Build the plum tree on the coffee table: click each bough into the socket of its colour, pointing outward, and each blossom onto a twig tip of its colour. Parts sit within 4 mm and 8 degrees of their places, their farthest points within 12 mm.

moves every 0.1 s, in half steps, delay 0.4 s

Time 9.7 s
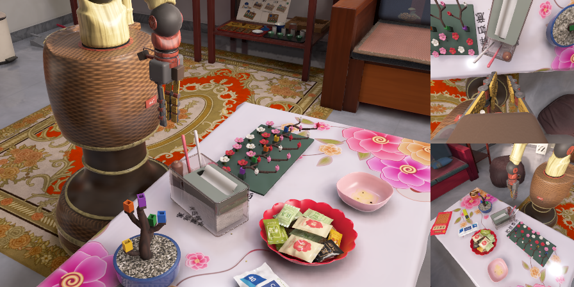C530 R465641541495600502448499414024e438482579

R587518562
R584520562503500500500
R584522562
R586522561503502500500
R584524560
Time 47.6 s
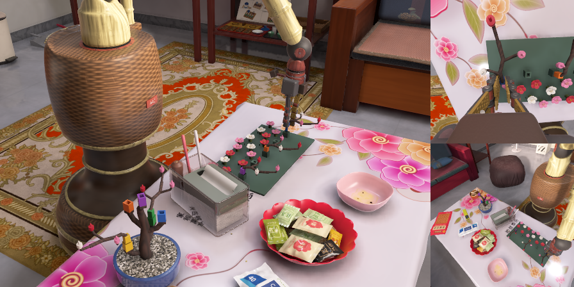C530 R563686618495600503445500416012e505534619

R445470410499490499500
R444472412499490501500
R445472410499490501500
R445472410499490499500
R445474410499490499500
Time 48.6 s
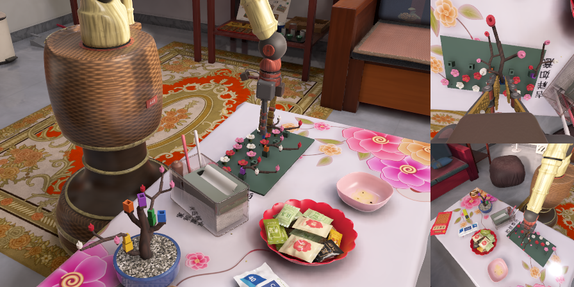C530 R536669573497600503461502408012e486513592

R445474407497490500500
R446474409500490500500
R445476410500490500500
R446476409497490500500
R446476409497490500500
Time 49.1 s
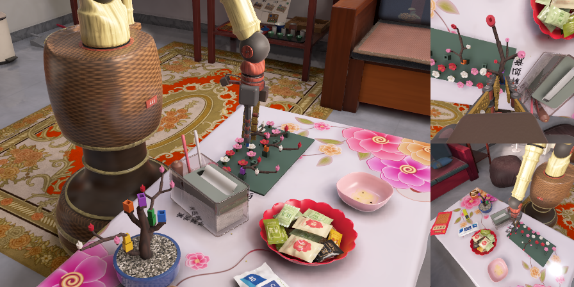C530 R520662548498600502470501405012e475507579

R446476409499490499500
R445476410499490499500
R445476410497490500500
R446476409497490500500
R448478410499490499500
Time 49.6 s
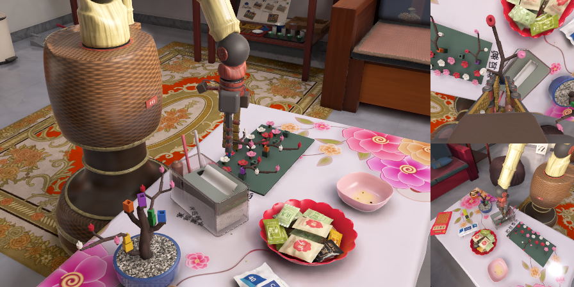C530 R505655523498600502479501402012e463504567

R446478412500490500500
R445478410497490500500
R445478410497492500500
R446478412497492500500
R446478412497490500500
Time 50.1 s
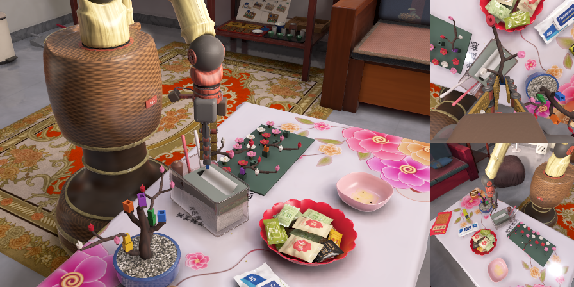C530 R490648498500600501488501401012e451504556

R445482413497490500500
R448486416499490499500
R457492430499492499500
R468498450497494500500
R484510473
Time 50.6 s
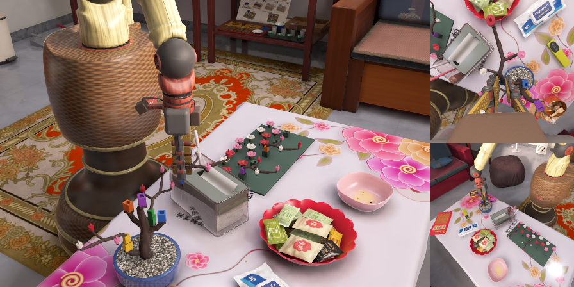C530 R475642473500600501497501400012e442507546

R493520490
R497518500
R500508503
hold
hold
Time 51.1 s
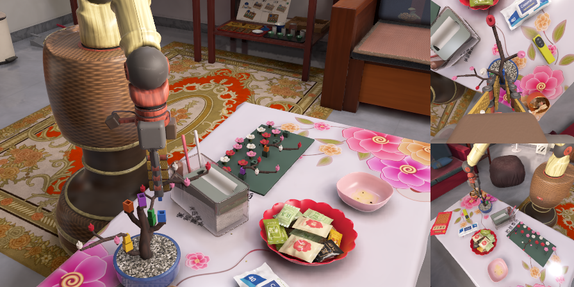C530 R465641456500600500504500400012e436513538

hold
hold
hold
R501500504
hold
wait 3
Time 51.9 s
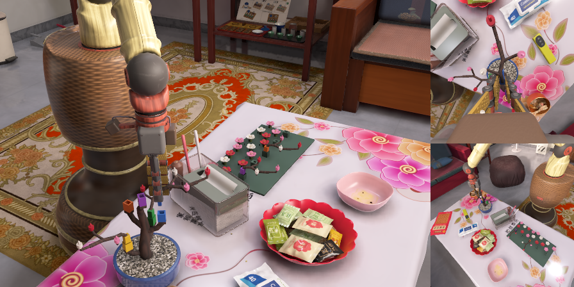C530 R465643456500600500504500400012e436515537

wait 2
R499512504497500500500
R499524507496500501500
R500530506
R500526503499500501500
R499524501
R499524501
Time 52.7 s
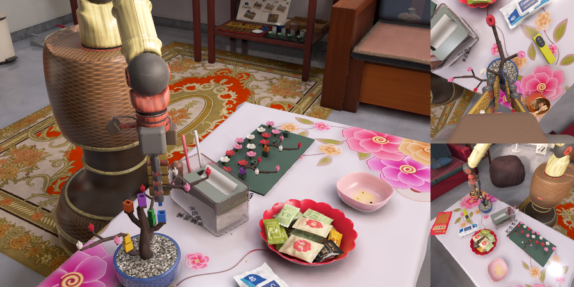C530 R465644457500600499504499400012e437515537

R499524504
R497524506
R497526506
R496538510
R495550511
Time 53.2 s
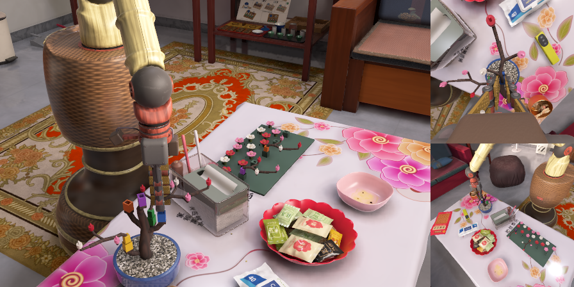C530 R465651457499600498504498400012e438519536

R496558513
R493558513
hold
hold
R493552513
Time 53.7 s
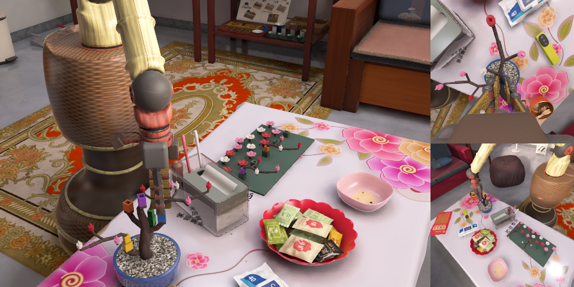C530 R465653457499600497504497400012e438521535

R495542511
R496526507
R497510506
R497502503
R497494503500500500500
hold
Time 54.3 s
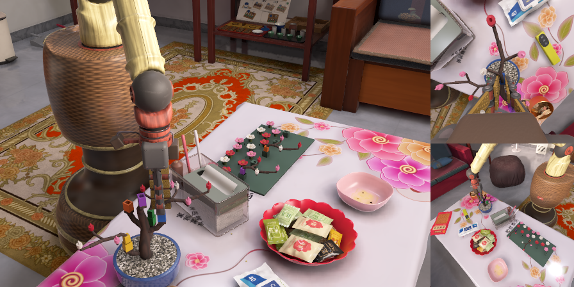C530 R465654457499600497504497400012e438521535

hold
R499494501500500500512
hold
hold
hold
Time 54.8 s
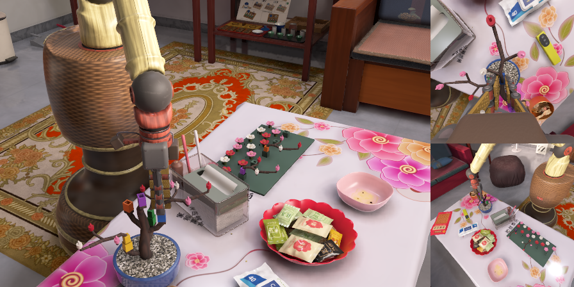C530 R465654457499600498504498400012e438520535

R500496503
hold
R500500503
R499488501
R499474504
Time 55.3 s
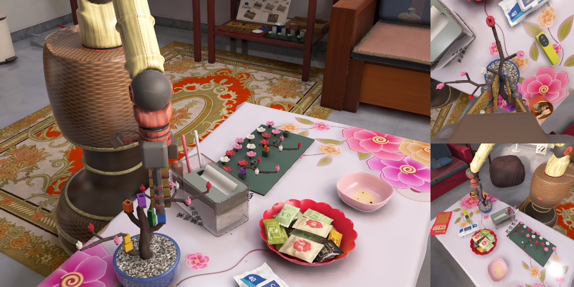C530 R465652457499600497504498400019e438519536

R497458520500502500500
R496450541500506500500
R497446567501508501500
R498452588501510501500
R504460599501510501500
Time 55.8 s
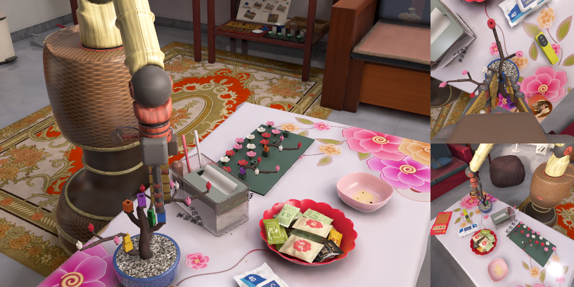C530 R465650457499600498504498400024e437517536

R507468605501510501500
R513474604501512501500
R517480603503512500500
R521486604504510501500
R526490606504510501500
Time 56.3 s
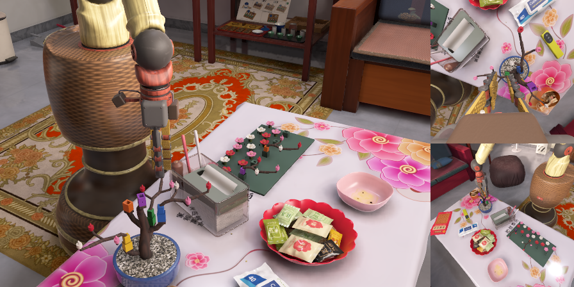C530 R465637476499600498497497400024e436500550

R531496606503510500500
R535500601503510500500
R540504600501512501500
R544508598501512501500
R547512596503510500500
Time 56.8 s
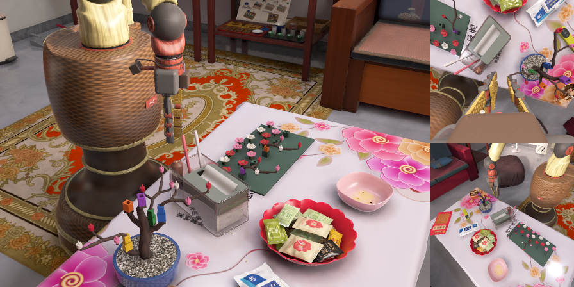C530 R470631504498600499486498401024e437487567

R549518593503510500500
R555522590503510500500
R559526588503510500500
R561530584503510500500
R562534580503510500500
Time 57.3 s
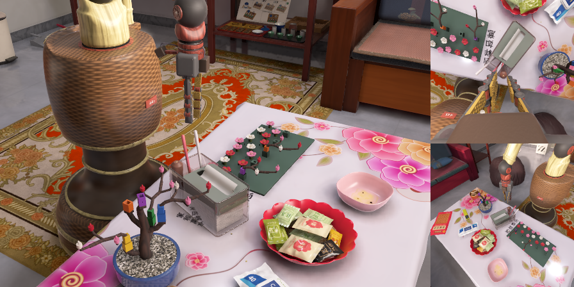C530 R481633531497600499476498403024e443483580

R566538575503512500500
R569540573501512499500
R570544568501510499500
R572550564501510499500
R572554558501510499500
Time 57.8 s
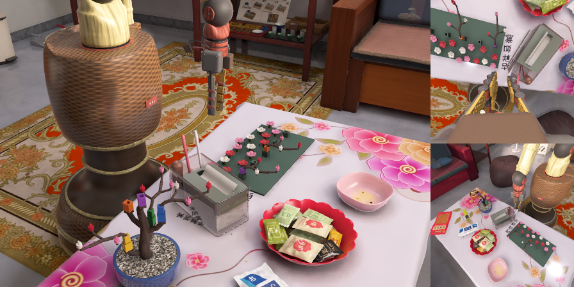C530 R498639554495600500467499406024e454486589

R573558554503510500500e571550513
R571562550503510500500e572556512
R573568546501510499500e568564513
R568574541501512499500e565570513
R564578534501512499500
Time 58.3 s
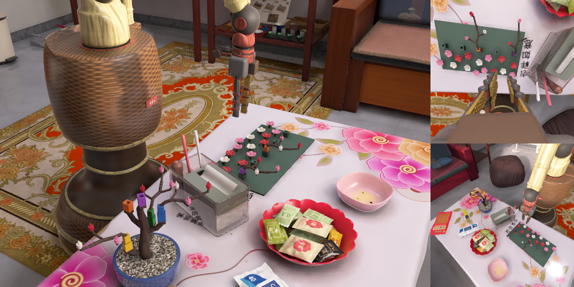C530 R517651572495600501458499409024e470495595

R553580523500510497500
R536578515500508497500
R520562508
R507540501501502499500
R501522499
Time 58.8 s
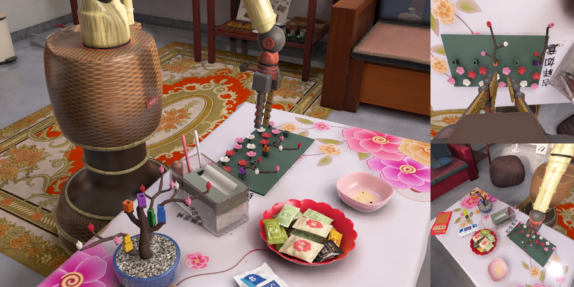C530 R536670584493600503449499414024e489513599

hold
hold
R497502500
hold
hold
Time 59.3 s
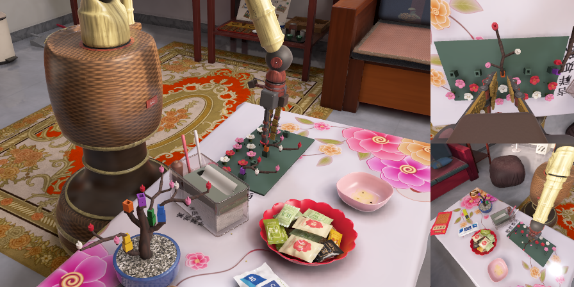C530 R542683586494600503445499416024e496525599

hold
hold
R497502497
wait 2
R499500499
hold
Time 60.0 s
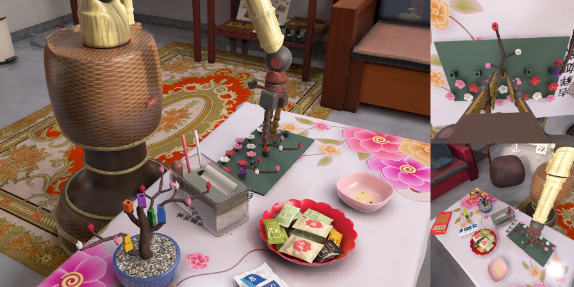C530 R542684586494600503445499416024e496525599

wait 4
R497510500
R499520499
R499530499
R499532499
R497530500
R497522500
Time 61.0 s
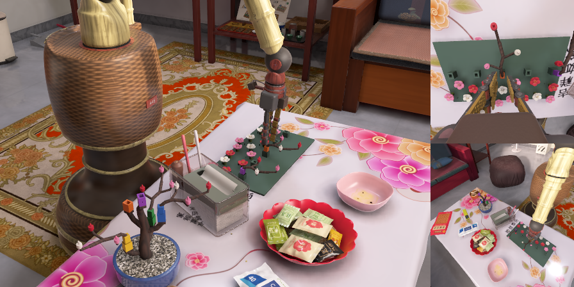C530 R541685586494600503445499416024e496526598

R497512500
hold
hold
R500500500501500499476
hold
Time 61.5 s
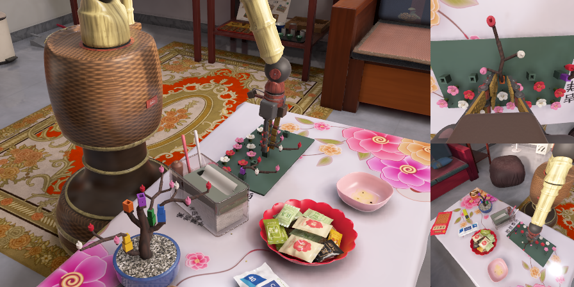C530 R541692586494600503445499416024e498532598

hold
hold
hold
hold
hold
hold
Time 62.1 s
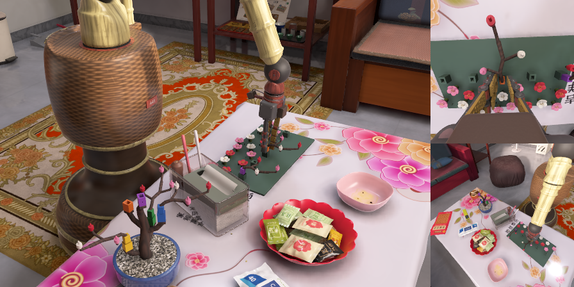C530 R541693586494600504445500416024e498533597

hold
hold
R499488499
R500476497500502500500
R500466497500504500500
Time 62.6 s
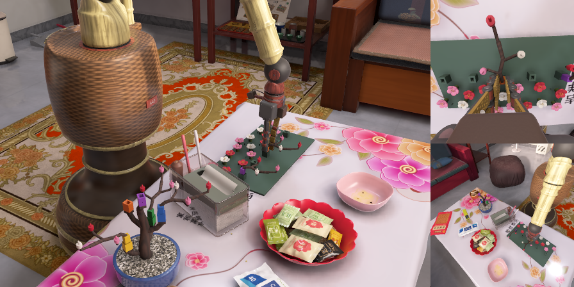C530 R541693586494600504445500416012e498533597

R496462493497508500500
R486458480497520500500
R474458469499530501500
R467460459499534501500
R464464454499536501500
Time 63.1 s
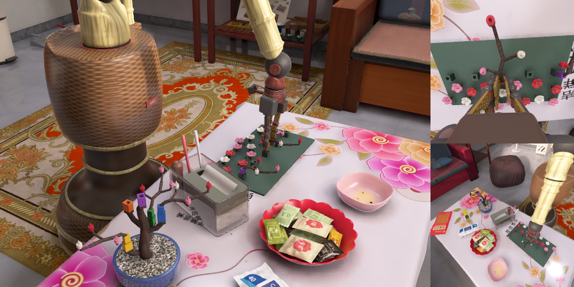C530 R541687585495600504443500418012e497529598

R461466451499538501500
R461468451497538503500
R460470450496536501500
R461472448496536501500
R460472450499538501500
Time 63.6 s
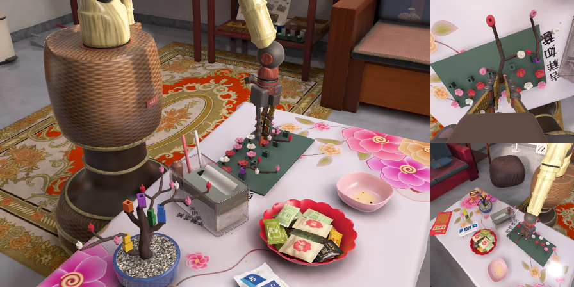C530 R534676576495600504422499438012e490518593

R460472450499538501500
R460474450496536501500
R460476450496536501500
R460474447497538500500
R460476447499538501500
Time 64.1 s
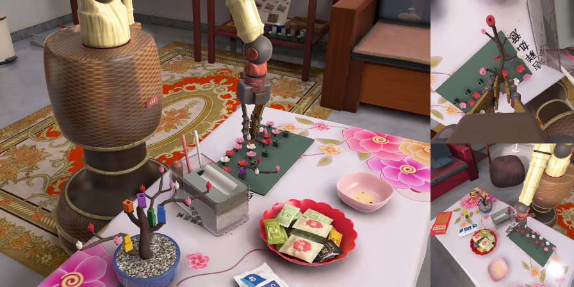C530 R523668562496600504405497469012e481510585

R460476447499536501500
R458478448497536503500
R458476448496538501500
R460476450497538500500
R460478450497536500500
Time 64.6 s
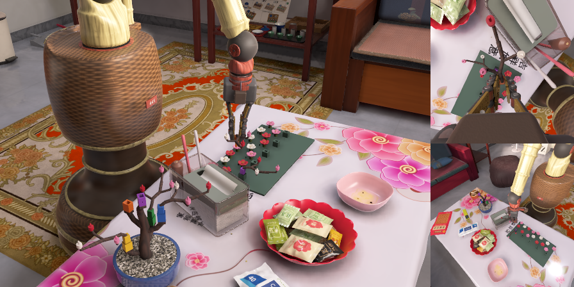C530 R512660547496600503400496504012e471504578

R458478448499536501500
R458478448499538501500
R458478448499538501500
R458480448496536501500
R460480447496536501500
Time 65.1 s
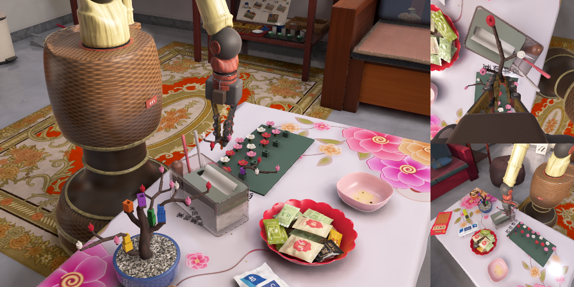C530 R501654533497600502408497539012e462499572

R461480448499538501500
R460478447499538501500
R458480448497536500500
R458480451497536500500
R458480451499538501500
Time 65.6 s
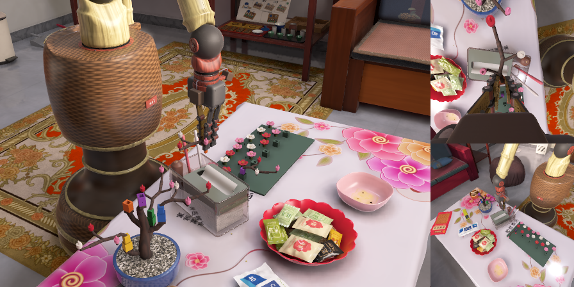C530 R489648519498600502427497569012e453497567

R460480447499538501500
R460482447499536501500
R457484450497536500500
R458482448497538500500
R458482448499538501500
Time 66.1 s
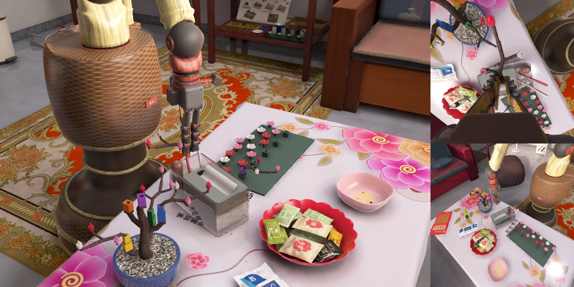C530 R478642504498600502456498590012e445495561

R458484448499536501500
R458486448499536501500
R458486448497536500500
R458486448497536500500
R457488447497538500500
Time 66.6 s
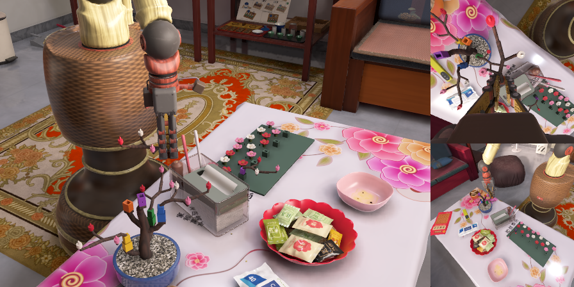C530 R466637489499600502490498600012e437495556

R457492447499538501500
R458496445499538501500
R458502448499536501500
R464512457497532500500
R473522468499528499500
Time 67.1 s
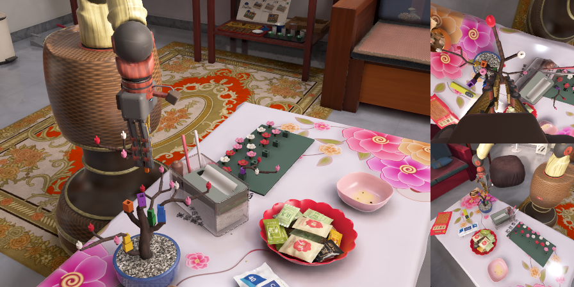C530 R455633474500600501526499597012e431497550

R484528485499518499500
R493528496499508501500
R499518501
R501508501
hold
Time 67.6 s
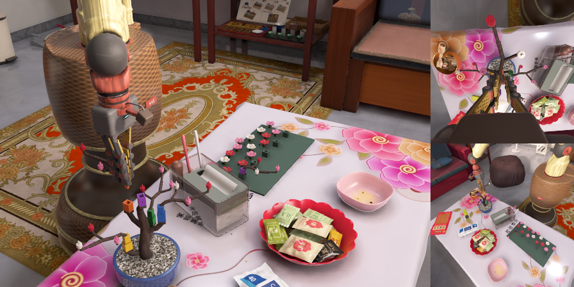C530 R445636462500600501553499585012e426503542

hold
hold
hold
R500500503
R500500506
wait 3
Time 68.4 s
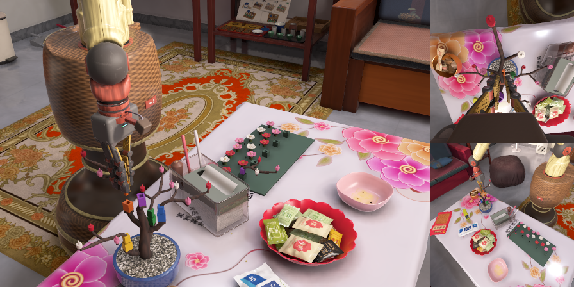C530 R445640462500600500555500584012e426506540

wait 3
R499512504497500500500
R499524504
R499528504497500500500
R499526501
R497524503
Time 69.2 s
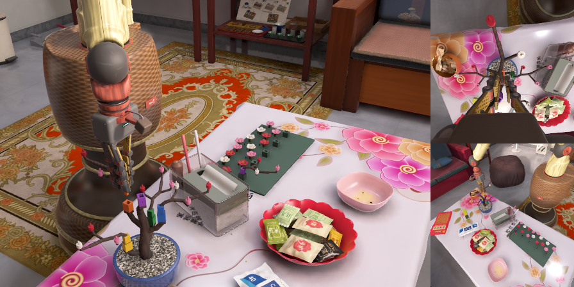C530 R445640462500600500555500584012e426506541

R499524501
R499524504
R499524504
R499526507
R496536510
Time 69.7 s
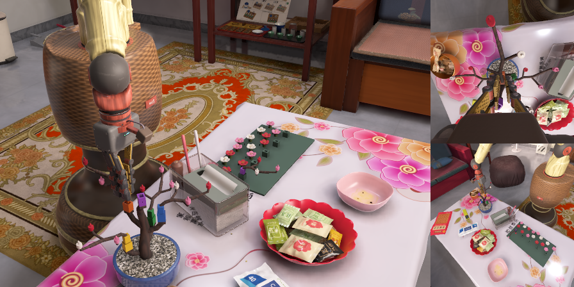C530 R445646462500600499555501584012e427509539

R497546511
R496554513
R496554513
hold
hold
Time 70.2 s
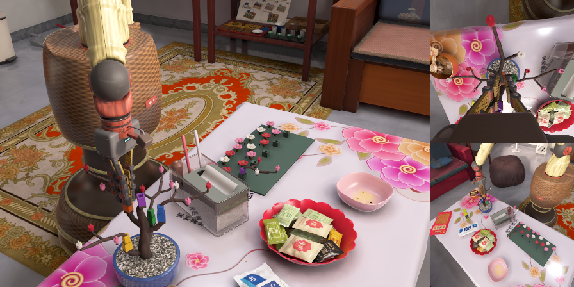C530 R445650462500600498555502584012e427511538

R496548513
R497540511
R497524509
R497510506
R499500504
R497494503
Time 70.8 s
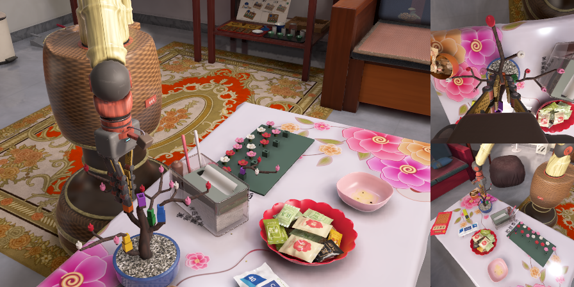C530 R445650462500600498555502584012e427512537

hold
hold
R500494503
hold
hold
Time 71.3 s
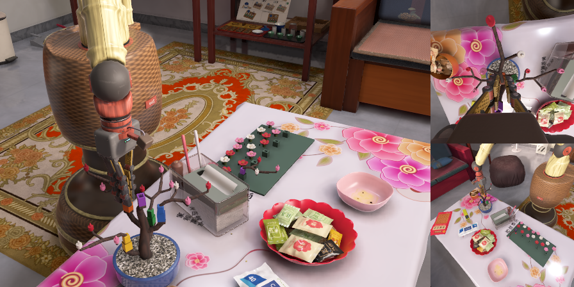C530 R445650462500600498555502584012e427511538

hold
R499494501500500500512
hold
hold
hold
hold
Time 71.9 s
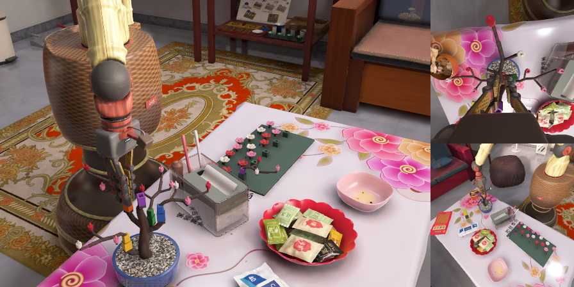C530 R445650463500600498555502584012e427510538

hold
R500502503
R500488503
R500472503500498500500
R503458506500488500500
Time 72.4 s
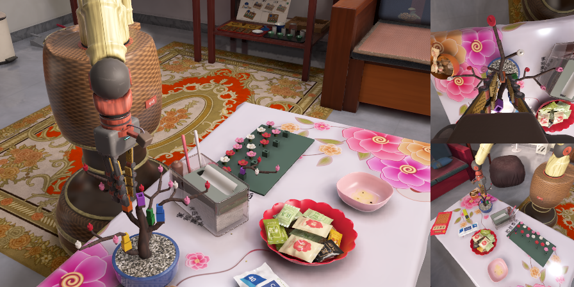C530 R445649462500600498555502584024e427510538

R509456514501476501500
R519462524501468501500
R526472536501464501500
R532482542500462500500
R535492545501462501500
